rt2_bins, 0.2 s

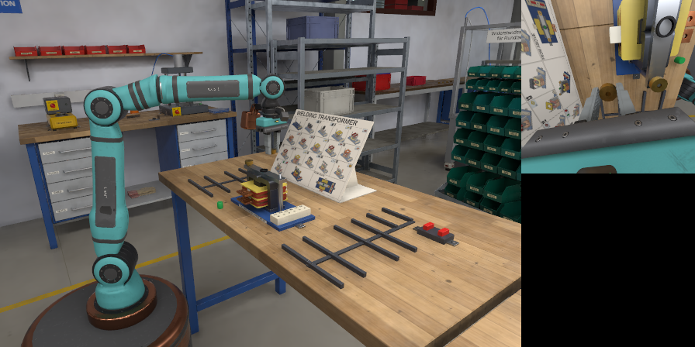R 517 -403 168, 0 1 -100, -99 12 0, 29. Base. Camera -443 -1233 495, 70 65 -31, 67 -74 -3

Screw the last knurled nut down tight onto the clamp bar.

0 99 96 134 128 128 150 255 128 128 128
